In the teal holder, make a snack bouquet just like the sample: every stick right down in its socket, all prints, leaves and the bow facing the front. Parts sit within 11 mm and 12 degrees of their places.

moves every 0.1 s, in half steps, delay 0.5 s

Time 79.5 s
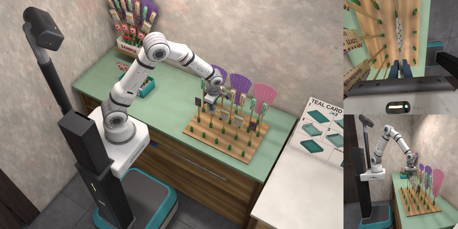C551 R534841541500600501444501417012e470717522

R500442516502506497500
R493440533502510492500
R484440547503514488500
R463452555503512488500
R442466559501508491500
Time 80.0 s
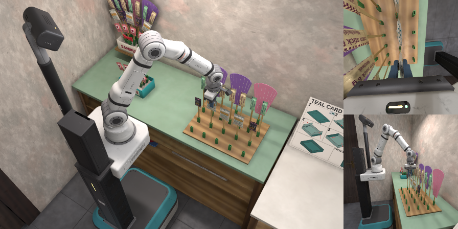C551 R533833541501600501444501417012e465714521

R423480561497504494500
R413490565496502495500
R410496568496500495500
R410500568495500497500
R410502568495500497500
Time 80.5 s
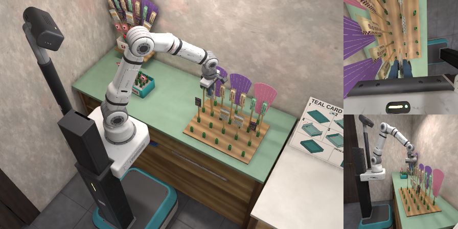C551 R530818550509600502438507422012e453707521

R410502568495500497500
R411500569497498498500
R411502569496498500500
R411502569495500497500
R410502570495500497500
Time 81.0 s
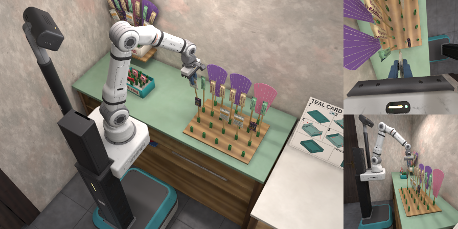C551 R508815567514599498436508423012e438703524

R410500570495500497500
R410500570497498498500
R410502570497498498500
R411502569494500499500
R412502571494500499500
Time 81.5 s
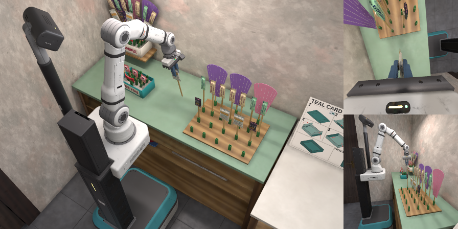C551 R484816584518598493437506422012e430702529

R412502571495500497500
R410502570495498497500
R410502570495498497500
R412502571497500498500
R412502571497500498500
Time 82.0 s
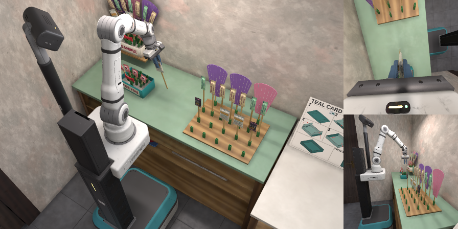C551 R461816602521597489438504422012e424704538

R411500569495500497500
R411502569495498497500
R410502570495498497500
R410504570496500495500
R411508569498500496500
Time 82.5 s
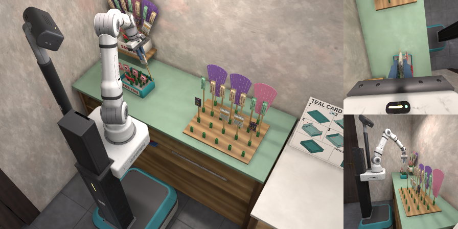C551 R437817621524596484438503421012e417709552

R414514568498500496500
R423524561498500496500
R432534553498500496500
R450534538498500496500
R470526524
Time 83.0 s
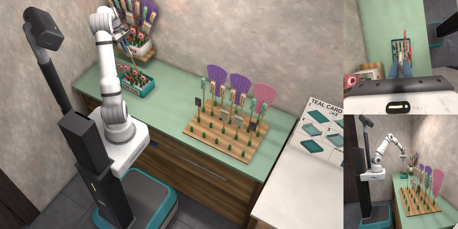C551 R414817639528594480439501421012e406720568

R487514511
hold
hold
hold
R501500498
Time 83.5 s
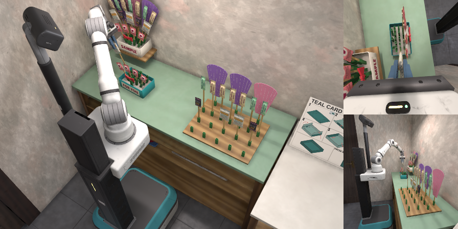C551 R395823654531592477439501421012e396735582

R504502498
R505502496
R505502496
R505504496
R505508496
R505510496
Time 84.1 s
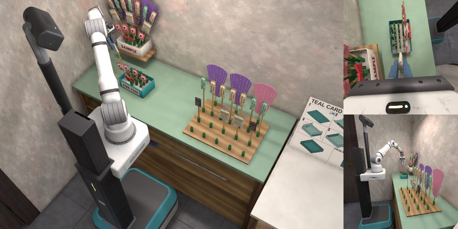C551 R393825655531592477439501421012e395737584

R504510498
R504510498
R504510498
R505510496
R505510496
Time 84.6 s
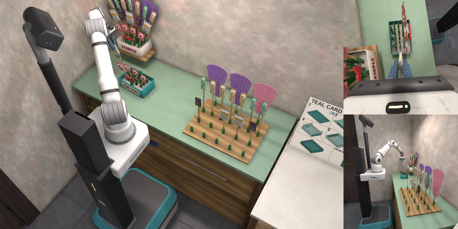C551 R394827654531592477439501421012e395737584

R504510498
R504510498
R504512498
R504512498
R502510497
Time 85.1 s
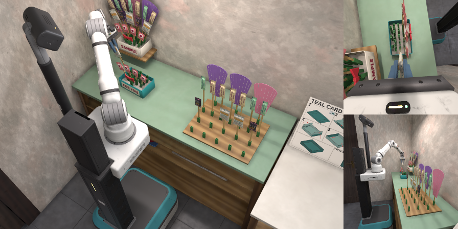C551 R395830653531592477439501421012e396737584

R502510497
R504510498
R505510496
R504510498
R504508498
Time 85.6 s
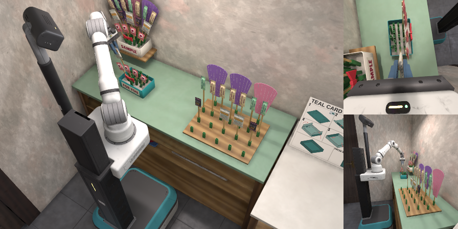C551 R396833653531592477439501421012e396738584

R502508497
R502506497
R501506498
R503508499
R500500500
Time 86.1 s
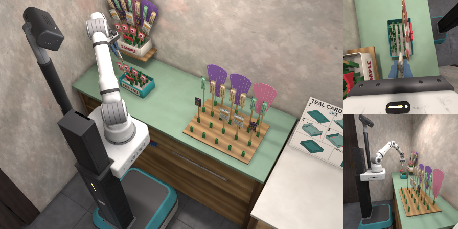C551 R397835652531592477439501421012e396738585

hold
hold
R500500500
hold
hold
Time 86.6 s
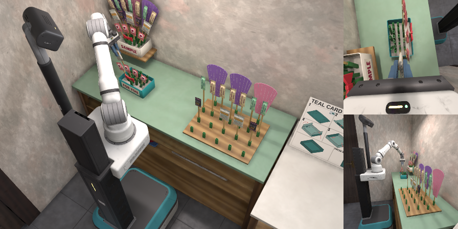C551 R397836652531592477439501421012e396738585

R500500500500500500515
hold
hold
hold
hold
hold
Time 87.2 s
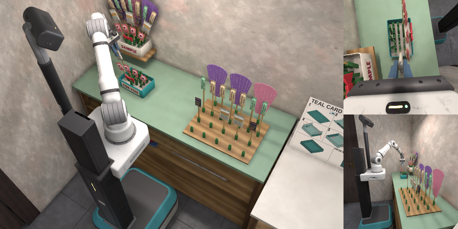C551 R397836652531592477439501421012e396738585

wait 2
R495486504
R489470507
R484454512
R484446512
R491450504
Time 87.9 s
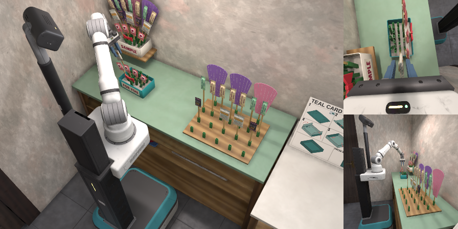C551 R397836652531592477439501421027e396738585

R501456494500500500508
R520460477501500503500
R542464460
R564472442502500504500
R576480433504498505500
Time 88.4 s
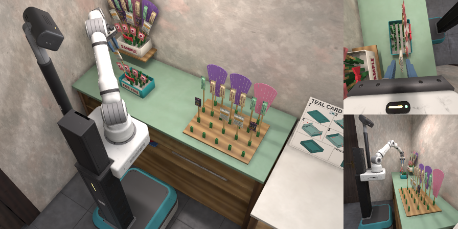C551 R394826654531592477439501421027e395737584

R582488427504498505500
R584494427502498504500
R584498427502500504500
R584498427502500504500
R584500427502498504500
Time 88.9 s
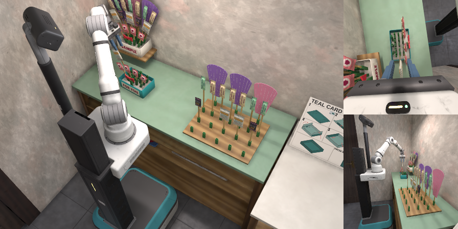C551 R404818645529593479439501421035e400726575

R584500427504498505500
R585502429504500505500
R586502428502500504500
R584502427501498505500
R583504428503498506500
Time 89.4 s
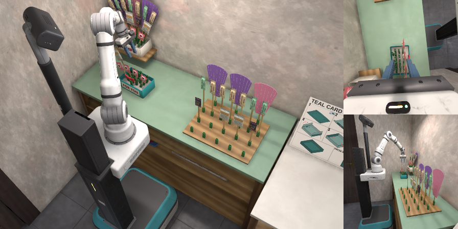C551 R426817626526595482440501420035e411713559

R583504428504500505500
R583504428504500505500
R583506428504498505500
R585508429504498505500
R585508429504498505500
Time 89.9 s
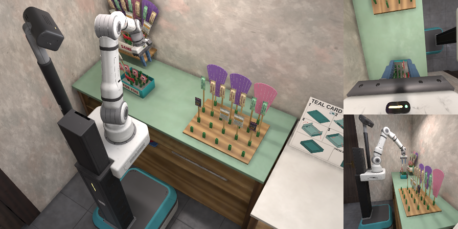C551 R449817607521597485441500419035e420705544

R585508429503498506500
R585510429503500506500
R587512430505500507500
R586514432505498507500
R586514432505498507500
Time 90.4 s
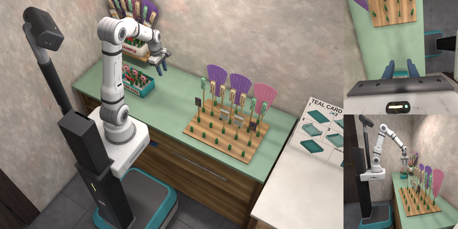C551 R471819588516598490442501419035e426702532

R586514432505498507500
R585516434505498507500
R580518438505498507500
R572518445506498506500
R554514460504498505500
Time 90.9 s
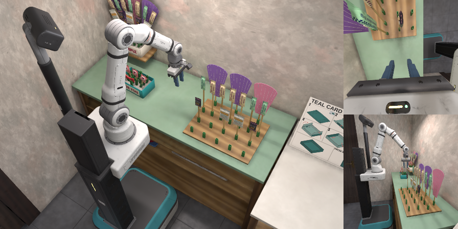C551 R493822570509599494443500418035e435702527

R536510474502500504500
R519506488
hold
hold
hold
